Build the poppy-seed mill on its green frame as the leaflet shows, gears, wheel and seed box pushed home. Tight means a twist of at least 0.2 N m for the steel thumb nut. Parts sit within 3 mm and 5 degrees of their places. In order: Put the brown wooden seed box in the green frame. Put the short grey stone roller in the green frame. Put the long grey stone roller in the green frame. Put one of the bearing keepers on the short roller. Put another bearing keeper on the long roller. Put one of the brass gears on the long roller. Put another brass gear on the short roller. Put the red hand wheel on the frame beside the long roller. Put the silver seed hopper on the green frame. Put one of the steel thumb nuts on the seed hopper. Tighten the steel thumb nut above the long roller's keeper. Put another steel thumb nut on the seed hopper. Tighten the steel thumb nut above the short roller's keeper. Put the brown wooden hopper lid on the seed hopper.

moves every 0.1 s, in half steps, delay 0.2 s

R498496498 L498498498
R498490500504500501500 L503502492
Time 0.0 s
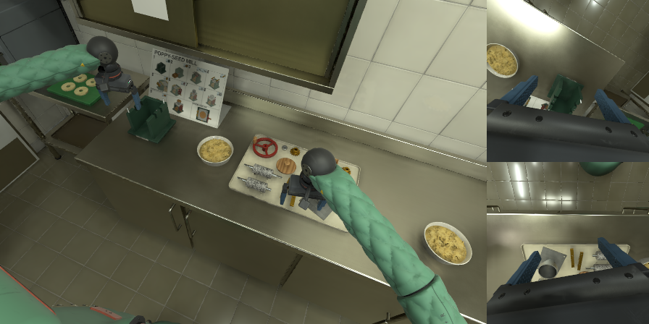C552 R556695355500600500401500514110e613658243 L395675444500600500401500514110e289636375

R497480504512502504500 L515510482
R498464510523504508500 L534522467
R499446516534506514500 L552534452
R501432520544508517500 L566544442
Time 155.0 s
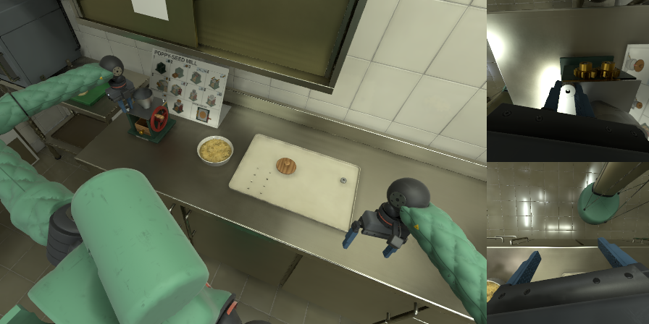C552 R596688316485596475402489515110e645652211 L376715484500600499576500565026e298659385

L501496496502610500500
L503496496500608498500
L501496496500608498500
L501496496500608498500
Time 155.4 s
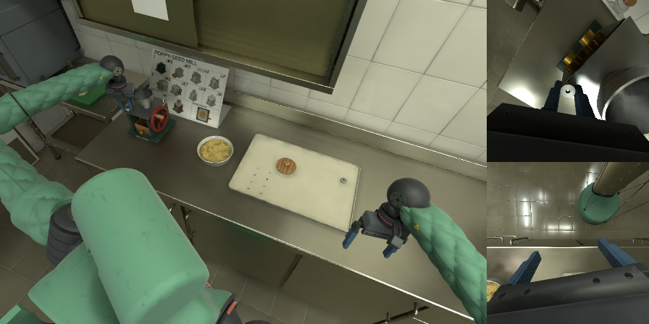C552 R596688316485596475402489515110e645652211 L376715484500600500600500491026e298659385

L501496496500608498500
L501496496500608498500
L501494496500610500500
L501494496500610500500
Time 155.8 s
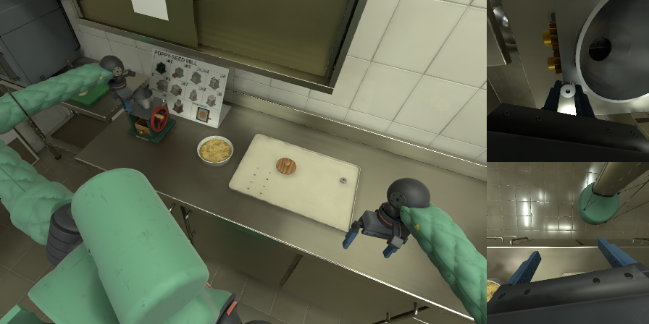C552 R596688316485596475402489515110e645652211 L376715484500600500562500422026e298659385

L503494496500608498500
L501494496500610500500
L501494496500608500500
L501494496500610500500
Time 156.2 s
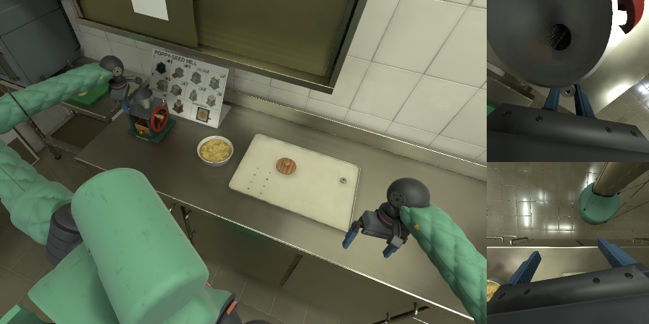C552 R596688316485596475402489515110e645652211 L376715484500600500487500401026e298659385

L501494496500610500500
L501494496500608498500
L501494496500610498500
L501494496500610500500
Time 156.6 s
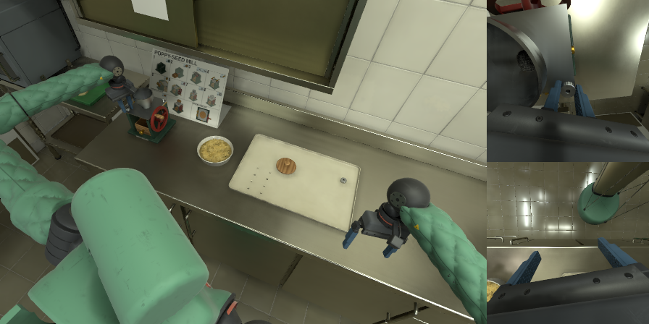C552 R596688316485596475402489515110e645652211 L376715484500600500425500434026e298659385

L501494496500608500500
L503494496500610498500
L501494496500594498500
L501494496500554498500
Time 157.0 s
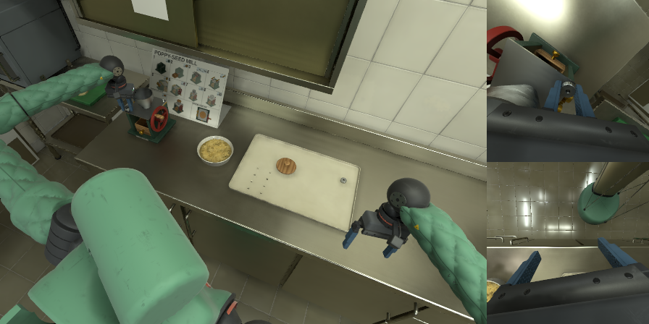C552 R596688316485596475402489515110e645652211 L376715484500600499400500509026e298659385

hold
hold
L501494496500456500510
L501494496500410500509
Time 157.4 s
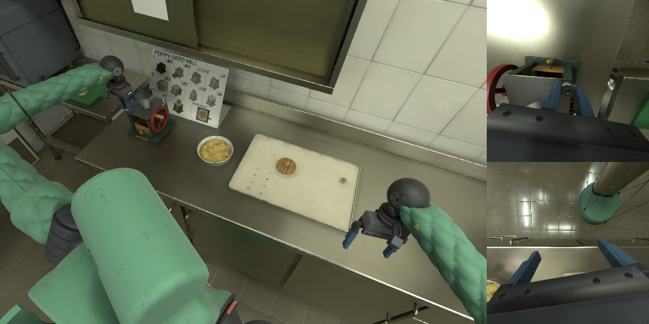C552 R596688316485596475402489515110e645652211 L376715484500600499414500551026e298659385

L501494496500392500500
L501496496500390500500
L502498498500392500500
L500498498500390500500
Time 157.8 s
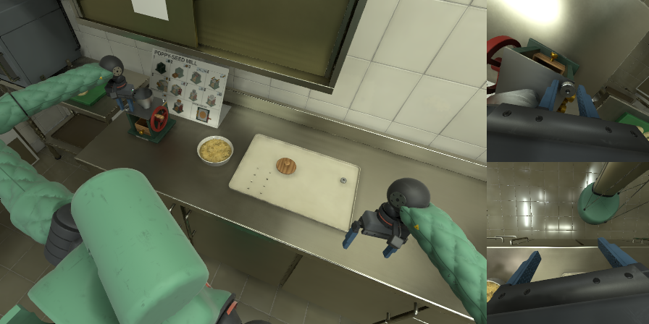C552 R596688316485596475402489515110e645652211 L376715484500600499400500491035e298659385

L500496498500390500500
L500496498500392500500
L501496496500390500500
L501498496500388500500
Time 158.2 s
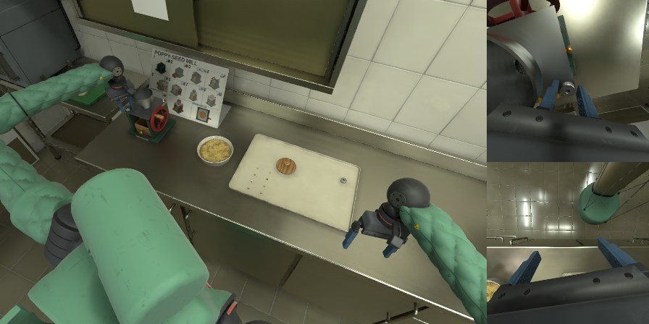C552 R596688316485596475402489515110e645652211 L376715484500600499430500428035e298659385

L501496496500390500500
L500496498500392500500
L500496498500392500500
L500496498500390500500
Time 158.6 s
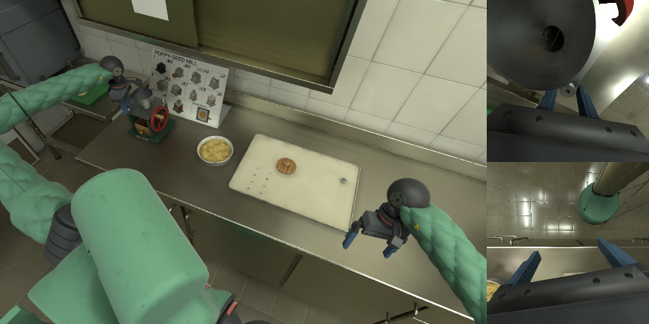C552 R596688316485596475402489515110e645652211 L376715484501600499514499401035e298659385

L501496496500392500500
L501496496500392502500
L501496496500392502500
L500496498500392500500
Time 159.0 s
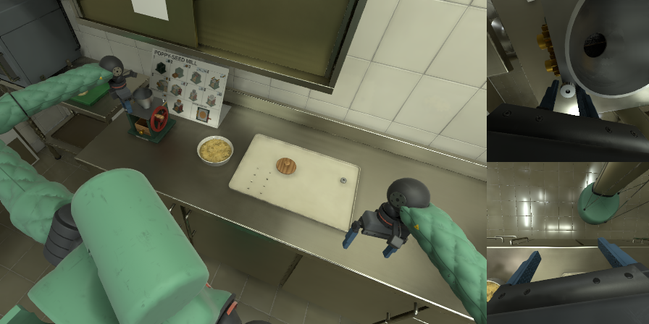C552 R596688316485596475402489515110e645652211 L376715484501600500581499442035e298659385

L500496498500390500500
L501496496500392500500
L501496496500390500500
L500494498500392500500
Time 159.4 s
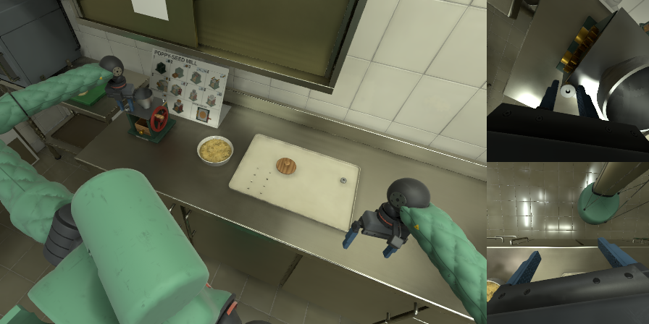C552 R596688316485596475402489515110e645652211 L376715484500600499598500519035e298659385

L500496498500392500500
L501496496500390500500
L501496496500392500500
L500496498498392500465
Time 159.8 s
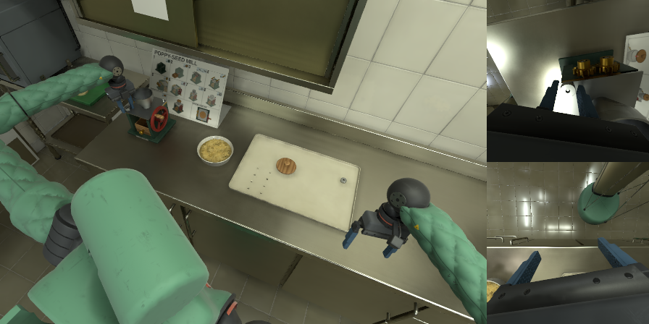C552 R596688316485596475402489515110e645652211 L376715484501600500554500584035e298659384

L500498498498446500500
L501496496500534500500
L501496496502592500500
L501496496502608500500
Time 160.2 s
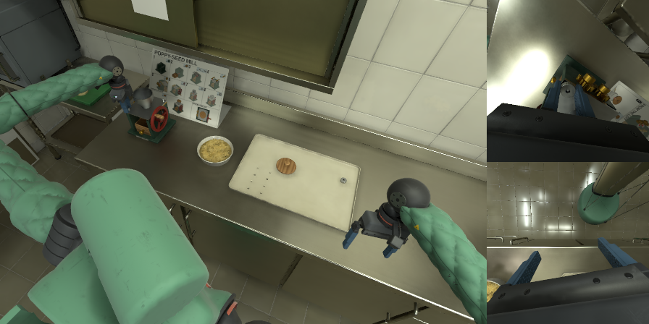C552 R596688316485596475402489515110e645652211 L376715484501600499506501600026e298659385

L501496496502610500500
L501496496502612500500
L501496496502610500500
L501496496500610500500
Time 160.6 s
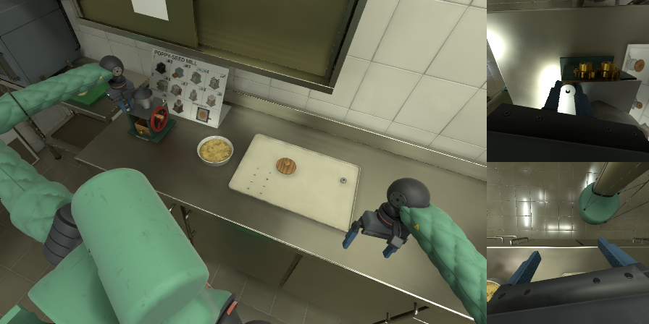C552 R596688316485596475402489515110e645652211 L376715484500600499575500566025e298659385

L501496496500608498500
L501496496500610498500
L501496496500608500500
L501496496500610500500
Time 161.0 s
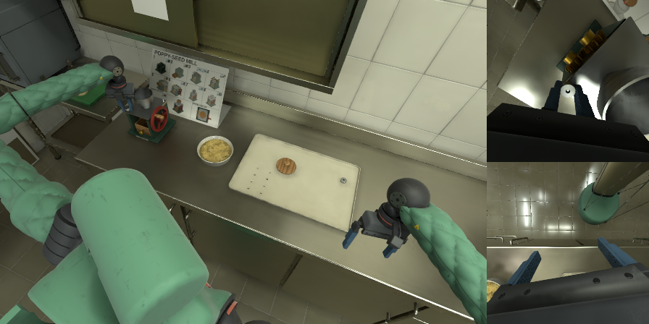C552 R596688316485596475402489515110e645652211 L376715484500600499600500492025e298659385

L503496496500610498500
L503496496500610498500
L501496496500610498500
L501496496500610498500
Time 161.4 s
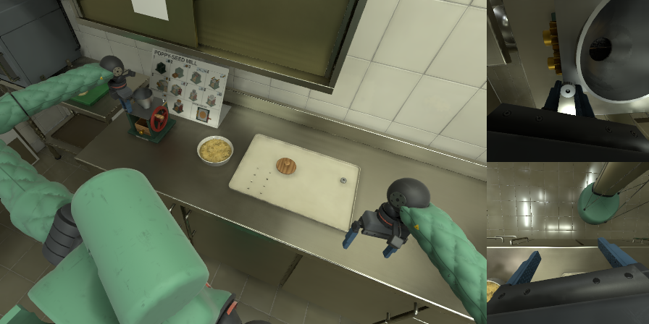C552 R596688316485596475402489515110e645652211 L376715484500600499563499422025e298659385

L501496496500612498500
L501496496500612500500
L501496496500608500500
L503496496500610500500
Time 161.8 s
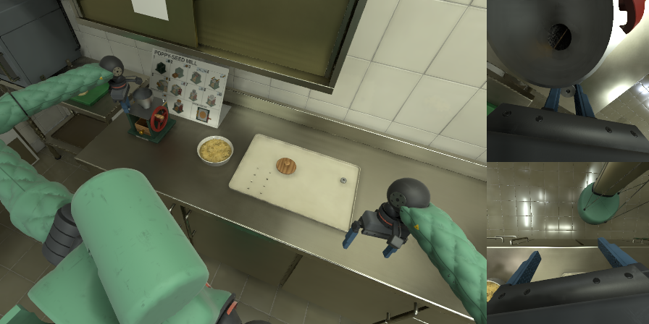C552 R596688316485596475402489515110e645652211 L376715484500600499487500401025e298659385

L503496496500610500500
L501496496500608498500
L501496496500608498500
L501496496500608500500
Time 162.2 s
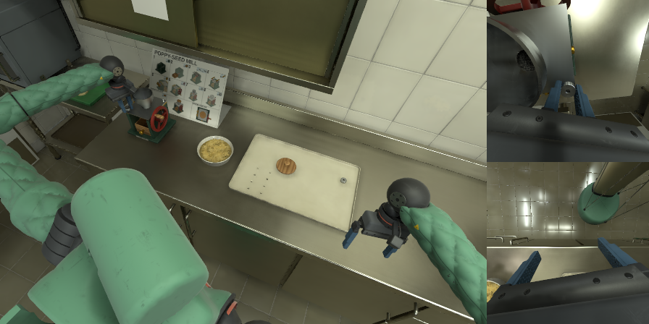C552 R596688316485596475402489515110e645652211 L376715484500600499419500442025e298659385

L501496496502608500500
L503496496502608498500
L501494496500596498500
L501494496500558500500
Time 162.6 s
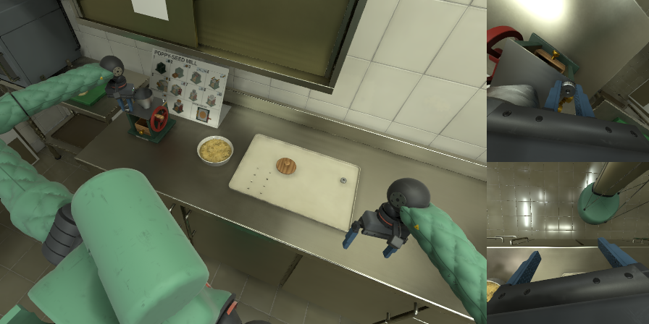C552 R596688316485596475402489515110e645652211 L376715484500600500402500518025e298659385

hold
hold
hold
hold
